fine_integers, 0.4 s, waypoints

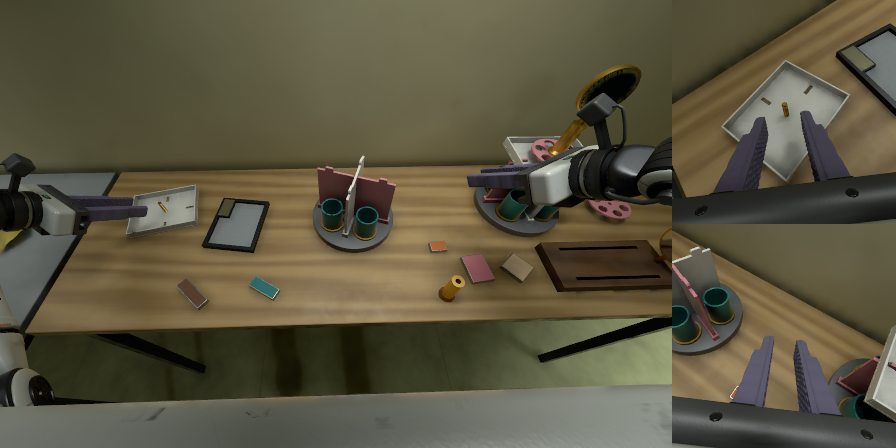R 515 -294 184, 66 32 -68, 44 -90 0, 25. L 554 450 73, 60 -37 -71, -53 -85 0, 40. Base. Camera 143 -2 562, 58 -2 -81, -3 -100 0
51454,-29355,18429,-26592,-6085,-11558,2452,55445,45033,7282,26172,-7534,10870,3965,0,0,0

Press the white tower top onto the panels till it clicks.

51455,-29349,18409,-26602,-6076,-11551,2452,58299,43035,3820,26230,-7424,10892,3965,-1,-2,-2
